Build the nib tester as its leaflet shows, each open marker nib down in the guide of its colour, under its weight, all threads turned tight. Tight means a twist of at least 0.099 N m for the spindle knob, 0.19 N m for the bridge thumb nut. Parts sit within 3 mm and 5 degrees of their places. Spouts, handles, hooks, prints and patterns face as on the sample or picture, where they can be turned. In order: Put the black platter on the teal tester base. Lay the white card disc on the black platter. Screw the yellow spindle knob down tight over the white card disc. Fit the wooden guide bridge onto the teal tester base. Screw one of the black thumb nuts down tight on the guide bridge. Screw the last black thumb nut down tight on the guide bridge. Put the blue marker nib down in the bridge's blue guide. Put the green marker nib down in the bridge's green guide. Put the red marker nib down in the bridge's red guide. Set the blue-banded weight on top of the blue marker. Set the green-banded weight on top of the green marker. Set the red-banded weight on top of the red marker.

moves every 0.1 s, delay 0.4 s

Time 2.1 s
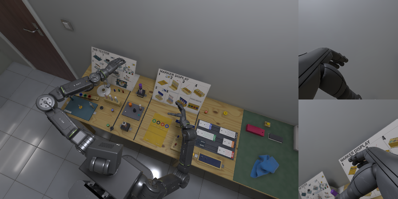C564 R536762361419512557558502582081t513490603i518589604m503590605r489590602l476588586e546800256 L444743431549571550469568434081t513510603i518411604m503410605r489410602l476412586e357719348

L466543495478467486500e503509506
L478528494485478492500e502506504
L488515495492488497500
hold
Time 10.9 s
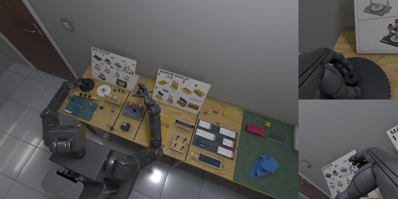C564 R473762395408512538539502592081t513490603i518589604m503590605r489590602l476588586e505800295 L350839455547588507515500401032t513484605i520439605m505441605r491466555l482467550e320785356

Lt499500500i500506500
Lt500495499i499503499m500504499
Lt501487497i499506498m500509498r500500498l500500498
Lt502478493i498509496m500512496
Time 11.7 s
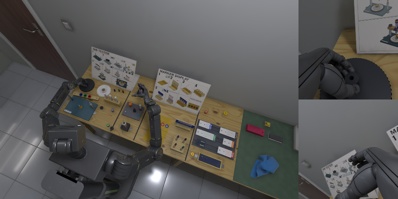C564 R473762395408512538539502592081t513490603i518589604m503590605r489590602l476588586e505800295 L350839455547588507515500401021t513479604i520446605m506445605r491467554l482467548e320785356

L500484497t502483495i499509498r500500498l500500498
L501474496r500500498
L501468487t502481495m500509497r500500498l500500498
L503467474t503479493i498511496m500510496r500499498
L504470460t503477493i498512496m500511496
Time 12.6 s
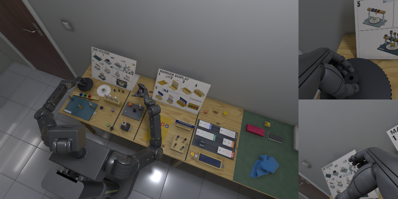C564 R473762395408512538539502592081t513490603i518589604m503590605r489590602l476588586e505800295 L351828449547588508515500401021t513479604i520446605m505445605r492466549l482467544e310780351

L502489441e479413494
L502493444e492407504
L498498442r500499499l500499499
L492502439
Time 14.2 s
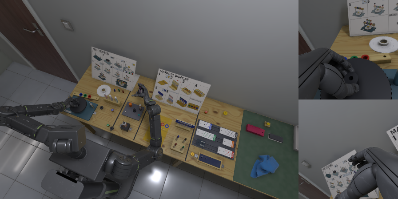C564 R473762395408512538539502592081t513490603i518589604m503590605r489590602l476588586e505800295 L347823397547588507515500401020t513479604i520446605m504445605r492464547l482465543e292731335

L501501501501500503500
L501503501501500503500
L501503501501500503500
L500504500
L500505500
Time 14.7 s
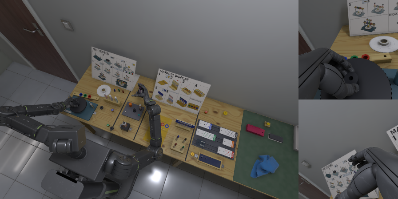C564 R473762395408512538539502592081t513490603i518589604m503590605r489590602l476588586e505800295 L347824397545589507514501401020t513479604i520446605m504445605r492464547l482465543e292732335

L500505499
L500505499
L500505499
L501505498
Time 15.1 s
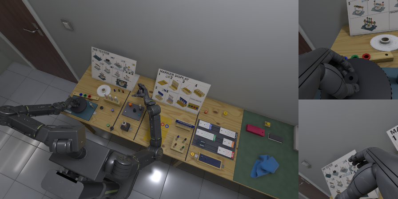C564 R473762395408512538539502592081t513490603i518589604m503590605r489590602l476588586e505800295 L347825398543590508514502401020t513479604i520446605m504445605r492464547l482465543e292734336

L501505498
L500505498
L500505499t501476492
L500505499
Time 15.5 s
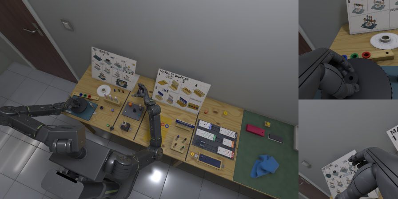C564 R473762395408512538539502592081t513490603i518589604m503590605r489590602l476588586e505800295 L347828398543590508514502401020t513479604i520446605m504446605r492464547l482465543e292736336

L500506499
L500506498
L500506498
L500505499
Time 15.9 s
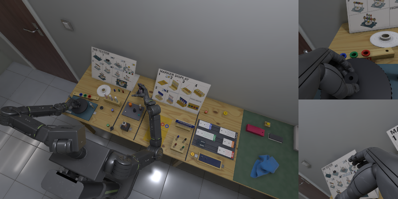C564 R473762395408512538539502592081t513490603i518589604m503590605r489590602l476588586e505800295 L347830398543590508514502401020t512479604i520446605m504445605r492464547l482465543e292738337

L500505499
L500505499
L500505498
L500505499
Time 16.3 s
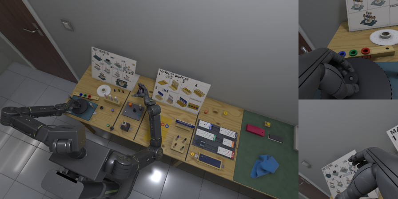C564 R473762395408512538539502592081t513490603i518589604m503590605r489590602l476588586e505800295 L347832398543590508514502401020t512479604i520446605m504445605r492464547l482465543e292740337

L500505499
L500504499
hold
hold
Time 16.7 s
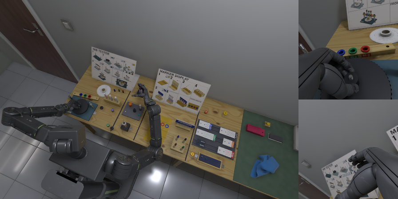C564 R473762395408512538539502592081t513490603i518589604m503590605r489590602l476588586e505800295 L347834398543590508514502401020t512479604i520446605m504445605r492464547l482465543e292742338

hold
Lt502482495i499509497m500509496
L499498498t501494499i500503499m500503499
L497494498t500501500i500499500m500499500
L496488498i500499500m500499500
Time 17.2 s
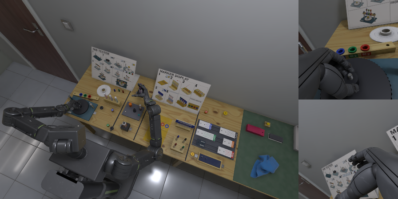C564 R473762395408512538539502592081t513490603i518589604m503590605r489590602l476588586e505800295 L347835398543590508514502401020t512479604i520446605m504445605r492464547l482465543e292743338

L498478502500499501500t499502500i499498500m500498500
L503471508500499502500i500498500m500497500
L519478522499498506500t500505500i500493500m500494500r500500501l500500501
L535490535499497509500t500509500i500488500m500489500r500502503
L546500543497495511500t501514500i500484500m501485500r500501505l501502504
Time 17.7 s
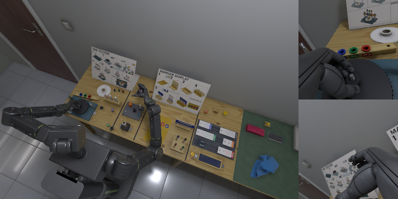C564 R473762395408512538539502592081t513490603i518589604m503590605r489590602l476588586e505800295 L346832398543590508515502401024t512481605i520445606m504444605r492464547l482465543e292740337

L550504545496495511500t501516500i500483500m501483500r500501503l501503504
L552505546496495511500t500516500i500484500m501483500r500500502l501502505
L555505546496496511500r500500502
L557505547497496512500
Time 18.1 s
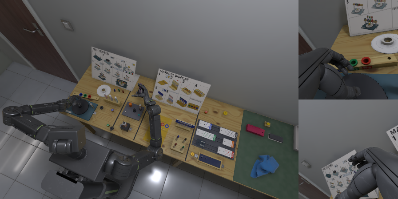C564 R473762395409512539539502592081t513490603i518589604m503590605r489590602l476588586e505800295 L355827408535593509518502402043t512489605i520433606m504433605r492466550l482465544e293749340

L556505547497496512500l500500501
L551504543498496511500r500500502l500500501
L544502537499496509500
L533501527500497507500
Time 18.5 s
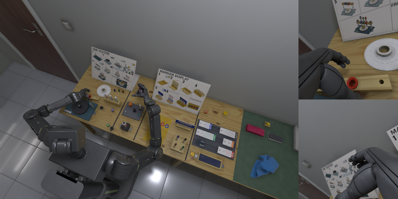C564 R473762395409512539539502592081t513490603i518589604m503590605r489590602l476588586e505800295 L371830424522597505523500403075t512505605i520417606m505417605r492466553l482467549e308778350

L522500518500498505500r500500501
L512500509
hold
hold
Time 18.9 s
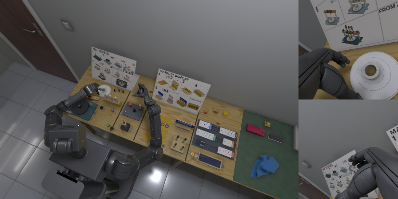C564 R473762395408512539539502592081t513490603i518589604m503590605r489590602l476588586e505800295 L386831437511599502527499404076t512505605i520417606m505417605r492466554l482468550e330788362

hold
hold
hold
hold
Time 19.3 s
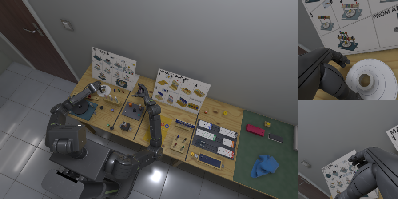C564 R473762395408512538539502592081t513490603i518589604m503590605r489590602l476588586e505800295 L389832439509600502528500404076t512505605i520417606m505417605r492466555l482467550e335788364

L499499500
hold
hold
L500499499
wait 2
L502505499t501496500i500503500m500505500
L505511500500500501500e507501502
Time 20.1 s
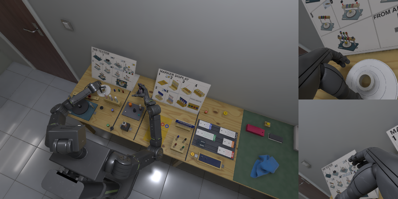C564 R473762395408512538539502592081t513490603i518589604m503590605r489590602l476588586e505800295 L389832440509600502528500404076t512505605i520417606m505417605r492466555l482467550e335788364

L506517500i500503500
L506518501t500497500i500503500m500505500
L505518500t500497500m500505500
L504516500t500497500i500503500m500505500
L502514500t500497500i500503500m500505500
L502510500t500497500m500505500
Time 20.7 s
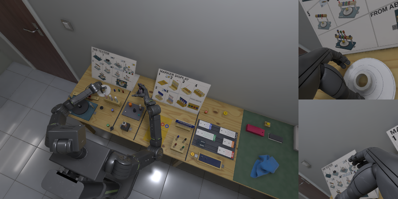C564 R473762395408512538539502592081t513490603i518589604m503590605r489590602l476588586e505800295 L390836440508600502528500404068t513501605i520420606m505421605r492466555l482467550e337789364

L501506499i500503500m500505500
Lt500497500m500505500
Li500503500m500505500
Lt500497500m500505500
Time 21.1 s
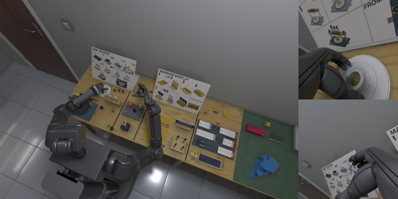C564 R473762395408512538539502592081t513490603i518589604m503590605r489590602l476588586e505800295 L392841440508600502528500404059t513497605i520424606m505427605r492466555l482467550e339791364

Li500503500m500505500
Lt500497500i500503500m500505500
Lt500497500m500505500
Lt500497500i500503500m500505500
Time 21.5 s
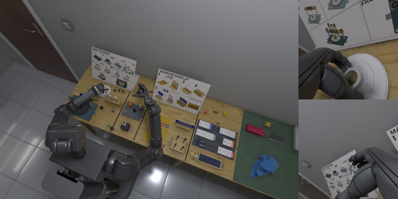C564 R473762395408512538539502592081t513490603i518589604m503590605r489590602l476588586e505800295 L392842440508600502528500404052t513495605i520427606m505433605r492466555l482467550e340791364

Lt500497500i500503500m500506500
Lt500496500i500504500m500506500
Lt500501500i500505500m500500499
Li500505499
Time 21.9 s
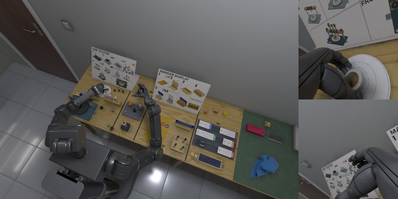C564 R473762395408512538539502592081t513490603i518589604m503590605r489590602l476588586e505800295 L392842440508600502528500404044t513492605i519430606m505439606r492466555l482467550e340791364

Li500506499m500499499
Li500506500
hold
Li500504500
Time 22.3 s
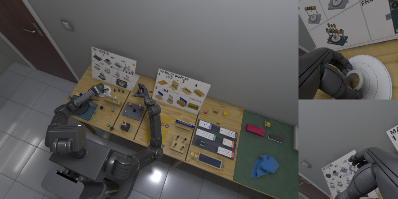C564 R473762395408512538539502592081t513490603i518589604m503590605r489590602l476588586e505800295 L392842440508600502528500404041t513492605i519436606m505441605r492466555l482467550e340791364

Li500506500
Lt500496499i500503499m500502499
Lt500488499i500505499m500505499r500500499l500499499
Lt501480498i499507498m500508498r500500497l501500498
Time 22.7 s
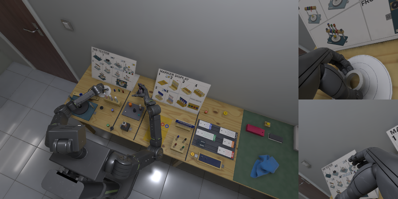C564 R473762395408512538539502592081t513490603i518589604m503590605r489590602l476588586e505800295 L392842440508600502528500404039t513493605i520441606m505441605r492466555l482467550e340791364

Lt501481498i499508498m500507498
Lt502480497i499512497m500509497l501500498
Lr500500498l500500498
Lt502486498i499509498m500507498r500500498l500500498
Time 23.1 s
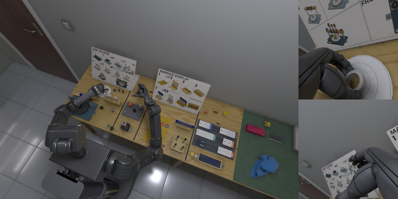C564 R473762395408512538539502592081t513490603i518589604m503590605r489590602l476588586e505800295 L392842440508600502528500404035t512491605i520442605m505443605r492466554l482467549e340791364

Lr500500498l500500498
L500494499r500500498l500500498
L499488499r500500498
L496477497
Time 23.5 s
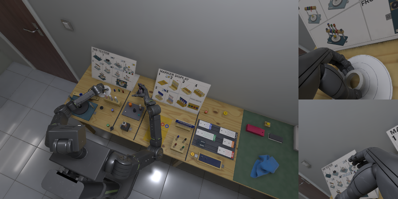C564 R473762395408512538539502592081t513490603i518589604m503590605r489590602l476588586e505800295 L392842440508600502528500404035t512490605i521443605m506443605r492466551l483467546e340791364

L490468493
L479462485r499499499l500499499
L467460477t501484498i498509498e457480491
L457461470t502482498i498510498m499506498e445468488
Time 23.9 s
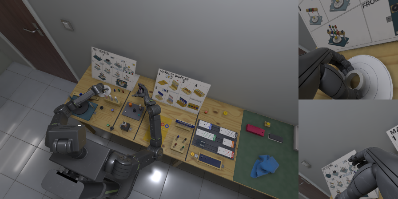C564 R473762395408512538539502592081t513490603i518589604m503590605r489590602l476588586e505800295 L391839440508600502528500404034t513491604i520443606m506444605r492466549l482467545e339790364

L452461466t502480497i498511497m499507498r500499499l500499499e439454486
L449465463t502479497i499512497e439450480
L448470460r500499499
L449480455r500499499
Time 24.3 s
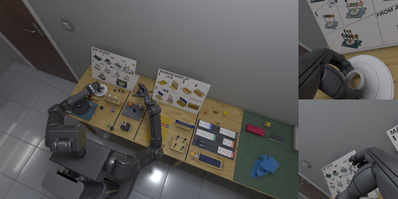C564 R473762395408512538539502592081t513490603i518589604m503590605r489590602l476588586e505800295 L382826434508600503528501404034t513490604i520443606m506444605r491465548l482466544e326784362

L451491451
L455505448
L461517447
L469525452
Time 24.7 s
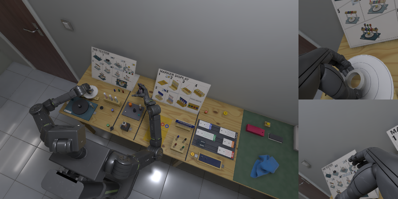C564 R473762395408512538539502592081t513490603i518589604m503590605r489590602l476588586e505800295 L365816422508600503528501404034t513490605i520443606m505444605r492464547l482465543e306768353

L478527459
L486522471
L491516480
L496508489
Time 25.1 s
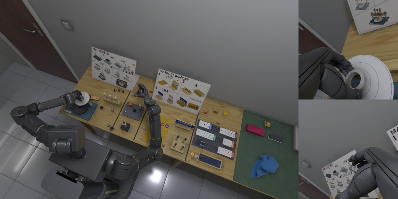C564 R473762395408512538539502592081t513490603i518589604m503590605r489590602l476588586e505800295 L351820405508600503528501404034t513490605i520443606m505444605r492464547l482465543e294751342

hold
hold
Lm500508497
hold
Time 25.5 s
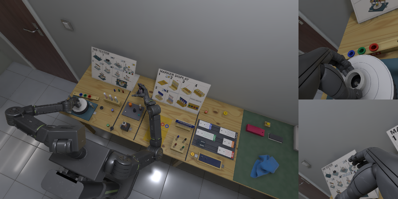C564 R473762395408512538539502592081t513490603i518589604m503590605r489590602l476588586e505800295 L347827397508600503528500404034t513490605i520443606m505444605r492464547l482465543e293746340

L500499499
L500500500
L499502500
L498504501501500500500
L498505501
L498505502
L498505502501500500500
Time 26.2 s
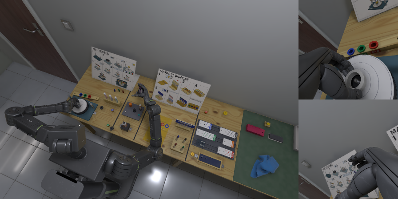C564 R473762395408512538539502592081t513490603i518589604m503590605r489590602l476588586e505800295 L347827397508600502528500404034t513490605i520443606m505445605r492464547l482465543e293747340

L498505501
L498506500501500500500
L499506500
L500506499
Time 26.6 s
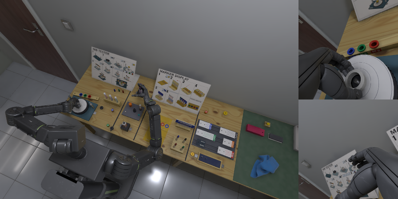C564 R473762395408512538539502592081t513490603i518589604m503590605r489590602l476588586e505800295 L347829398508600503528501404034t513490605i520443606m505445605r492464547l482465543e293748340

L501506499
L501506499
L500506499
L500506499
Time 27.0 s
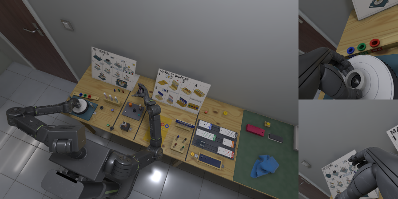C564 R473762395408512538539502592081t513490603i518589604m503590605r489590602l476588586e505800295 L346831399508600504528502404034t513490605i520443606m505445605r492464547l482465543e293749340

L500506499
L501506499
L501504499
Li498513496
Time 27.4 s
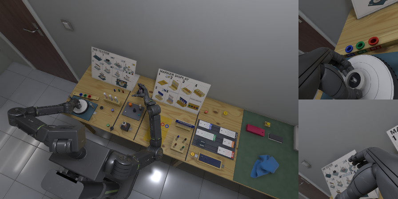C564 R473762395408512538539502592081t513490603i518589604m503590605r489590602l476588586e505800295 L346834399508600504528502404034t513490605i520443606m505445605r492464547l482465543e293751341

hold
hold
L499500499t501490499i499506498m500504498
L499498498t500499500i500499500m500500501
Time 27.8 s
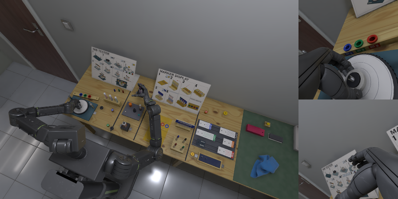C564 R473762395408512538539502592081t513490603i518589604m503590605r489590602l476588586e505800295 L346835399508600504528502404034t513490605i520443606m505445605r492464547l482465543e294752341

L499495498t500501500m500499500
L499489498t500501500i500498500m500498500
L500479499t500502500i500498500m500498500
L500469501t500502500i500497500m500497500
L502460507t500506500i500489500m500488500r500501503l500500502
L506455514t500503500m500488500l500501503
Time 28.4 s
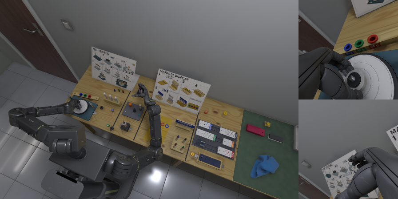C564 R473762395408512538539502592081t513490603i518589604m503590605r489590602l476588586e505800295 L346834399508600504528502404038t513492605i520441606m505443605r492464547l482465543e293751340

L509451522t499500500r500502506l500501505
L511451526t499496500
L511455526r500500503
L510462522t500497500r500500502l500500501
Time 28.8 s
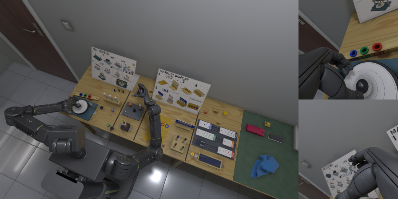C564 R473762395408512538539502592081t513490603i518589604m503590605r489590602l476588586e505800295 L346823401508600504528502404051t513496605i520432606m505434605r492465549l482466544e293744339

L507472515r500500502l500500501
L504481509
L502490504
L501495501r500500501l501501501
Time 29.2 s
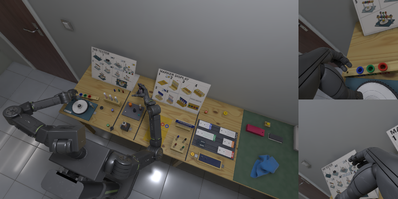C564 R473762395408512538539502592081t513490603i518589604m503590605r489590602l476588586e505800295 L350808410508600504528501404051t513493605i520429606m505430605r492466553l482466548e293745341

hold
hold
hold
B497497499
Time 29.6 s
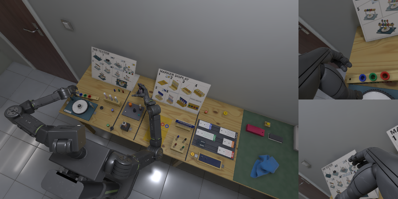C564 R473762395408512538539502592081t513490603i518589604m503590605r489590602l476588586e505800295 L351803412508600504528501404050t513492605i520429606m505430605r492466555l482467549e294747342

B490488498
B479475496
L503496495501500500500 B470464494
B466459492
B468461493
